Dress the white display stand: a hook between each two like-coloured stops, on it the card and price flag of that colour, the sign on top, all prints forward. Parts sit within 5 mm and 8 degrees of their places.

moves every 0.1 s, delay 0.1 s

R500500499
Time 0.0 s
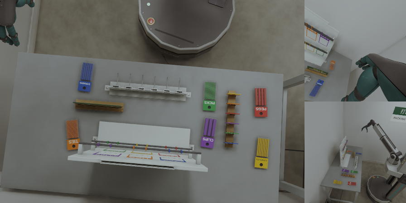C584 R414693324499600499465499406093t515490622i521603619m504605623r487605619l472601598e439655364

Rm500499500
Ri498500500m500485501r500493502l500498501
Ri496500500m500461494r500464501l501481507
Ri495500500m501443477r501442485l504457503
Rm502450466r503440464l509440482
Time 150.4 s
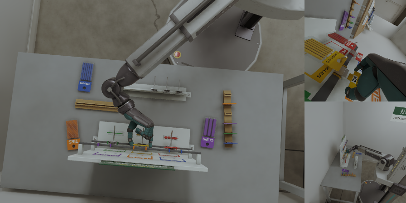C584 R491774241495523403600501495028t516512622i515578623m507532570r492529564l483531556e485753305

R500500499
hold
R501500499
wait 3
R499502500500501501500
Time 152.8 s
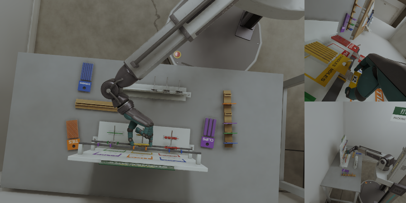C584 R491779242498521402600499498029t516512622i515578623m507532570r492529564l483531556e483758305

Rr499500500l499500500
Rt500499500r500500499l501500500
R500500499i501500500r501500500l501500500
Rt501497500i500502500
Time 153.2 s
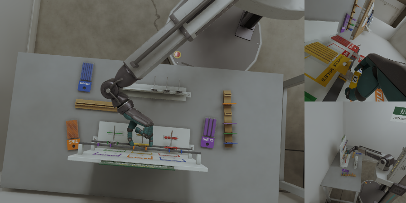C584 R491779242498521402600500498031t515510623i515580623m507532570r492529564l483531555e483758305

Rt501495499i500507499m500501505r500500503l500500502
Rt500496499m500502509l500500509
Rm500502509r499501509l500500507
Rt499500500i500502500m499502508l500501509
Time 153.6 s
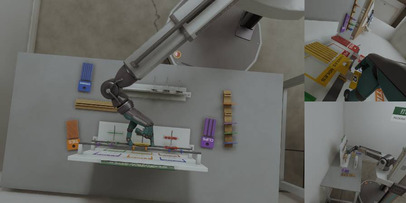C584 R491779242498521402600500498040t516506622i515587623m507534578r492529569l482530562e483758305

Rm499502507
Ri500501500m500502506r500501503l500501503
Rt500501500i500501500m500501503r500501503l500501502
Rm500500502r500501503l500501502
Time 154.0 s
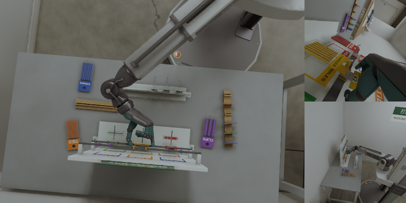C584 R491779242498521402600500498041t515506622i515588622m506536586r492531577l482532568e483758305

Rl500501504
R500499499501500500500m500500501
R500498500502500500500
R500498500504501500500
R500498500505501500500
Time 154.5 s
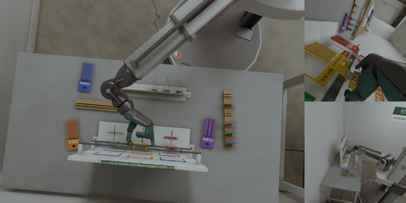C584 R491778242498525403600500497041t515506622i515588622m506536586r492531578l482532570e484756305

R500498499504501500500
R500498499504501500500
R500497500504500500500
R500497500504500499500
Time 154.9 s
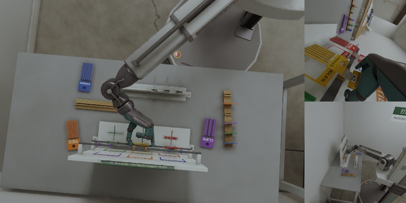C584 R491777242497531405600500496041t515506622i515588622m506536586r492531578l482532570e484753304

R500498499505501500500
R500498499505501500500
R500497499504501500500
R500497499504501500500
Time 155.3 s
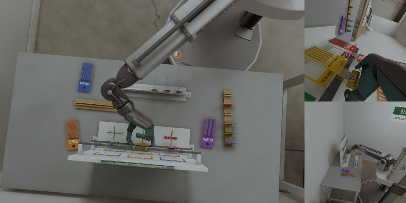C584 R491776242495537407600500495041t515506622i515588622m506536586r492531578l482532570e485749303

R500497499504501500500
R500498500504500500500
R500498500504500499500
R500498499504501499500
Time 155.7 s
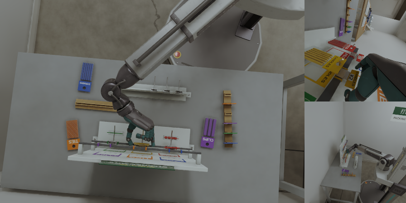C584 R491775242495543410600500494041t515506622i515588622m506536586r492531578l482532570e485746302

hold
hold
hold
R500500500501500501500t500502500i500497500
R500500500503500501500t500504500i500495500
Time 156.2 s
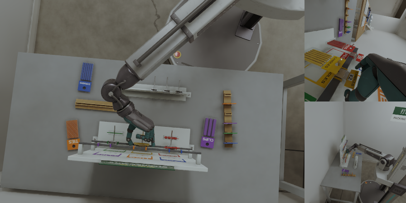C584 R491775242494545411600500493041t515507622i515588622m506536586r492531578l482532570e485745302

Ri500495500
Ri500494500
Ri500492500
Rt500502500i500492500
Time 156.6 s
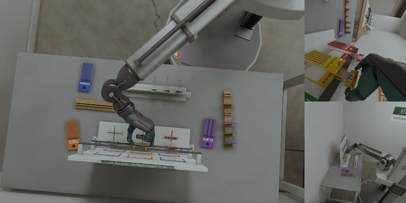C584 R491775242494547412600500493033t515510622i515581623m506536586r492531578l482532570e486744302

R500500499t499500500i500498500
Rt500504500i500495500m500500499r500500499
Rt500509499i500490500m500499496r500499496l501499497
Rt501512499i501487500m500498496
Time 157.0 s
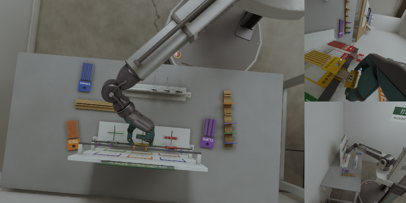C584 R491775242494547412600500493031t515511622i515578623m506536586r492531578l482532570e486744302

Ri501487499m500498496r500499496l502499496
Rt501512498i502484498m500498496r500499496l502500496
Rm500499496r500499496l502500496
R499500499502500500500m500499496r500499496l501499496
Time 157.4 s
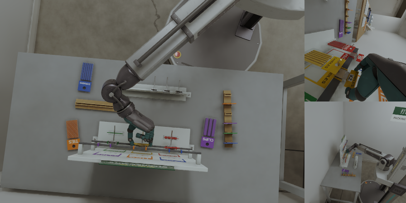C584 R491775242494547412600500493029t515512622i515577623m506533580r492530573l484531564e486744302

R499499498504500499500t500512498i501485499m500499496r500499496l500499496
R499499498506499499500m500499496r500499496
R499500498506499500500m500499496r500499496l500500498
R500499498506500500500m500499496r500499496l500501498
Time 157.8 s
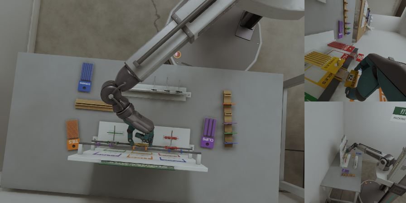C584 R491775242495553415600500494028t515512622i515578623m507532575r492529569l483530560e485742299

R500499498506500500500
R499499498506499500500m500500497r500500497l500501498
R499499498505499499500
hold
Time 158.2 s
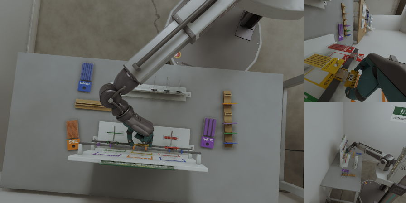C584 R491775241496560420600500495028t515512622i515578623m507532571r492528566l483531557e484738296

Rm500501499r500501498
hold
hold
R500501499501499500500
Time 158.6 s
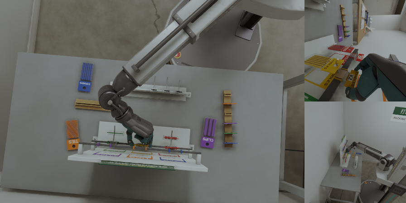C584 R491775241496561421600500495028t515512622i515578623m507533570r492529564l483531556e484738296

R500501499501498501500
R500500500501497501500
R500501500
R499501499501499500500
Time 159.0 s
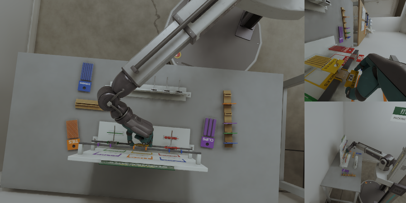C584 R491775241498562421600501498028t515512622i515578623m507533570r492529564l483531556e483738295

Rt500509499i501488499r500500499
Rt500503500i500496500
Rt500499500i500501500r499500500
Rr499500500
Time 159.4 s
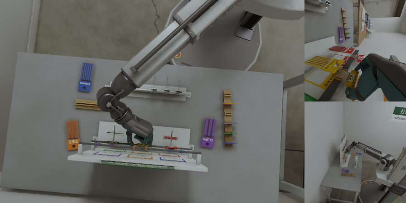C584 R491775241498562422600501499029t515512623i515579623m507533570r492529564l483531556e483738294

Rt500499500r501500500
Ri500501500r501500500
Rt501497500i501503500
Rt501495499i501507499m500500505r499500503l500499504
Rm500501510r499501506l499500505
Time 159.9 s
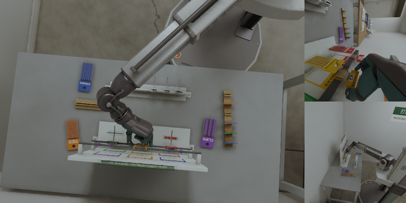C584 R491775241498562422600501499034t515509622i515582623m507533570r493529565l483531557e483738294

Rt500498500m500502511l500500506
Ri500502500m500503510l500500506
Rt500501500m500503507r500501503l500500506
Rt500501500r500501503l500500505
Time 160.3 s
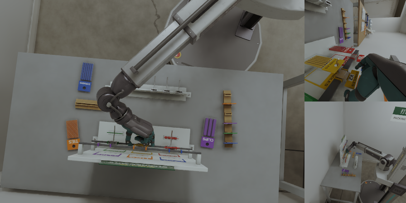C584 R491775241498562422600501499041t515506622i516588622m507535583r492530572l482531564e483738294

Rm500501502r500501503l500500504
Rr499501503l500501502
Rm500500501r499501503l500501502
Rl500501502
Rl500501502
Rl500501502
hold
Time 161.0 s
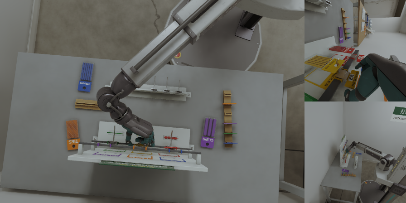C584 R491775241498562422600501499041t515506622i515588622m507536587r491532578l482532570e483738294

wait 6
R500496505
R501492510
R503490513499503500500
R504490514498506500500
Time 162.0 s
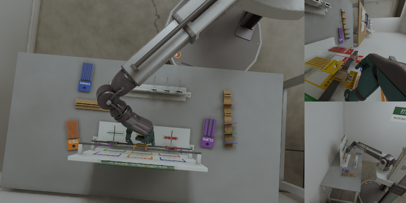C584 R491773244498562422600501498041t515506622i515588622m507536587r491532578l482532570e484736299

R504492511497511499500
R504494507496515499500
R505495504496517499500
R504496502496518499500
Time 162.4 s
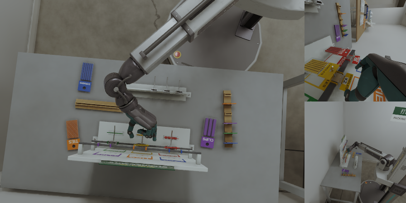C584 R493769249484558420598499480041t515506622i515588622m507536587r491532578l482532570e494735308

R503496500495518499500
R503497500495518499500
R502498500495518498500
R501498499495517498500
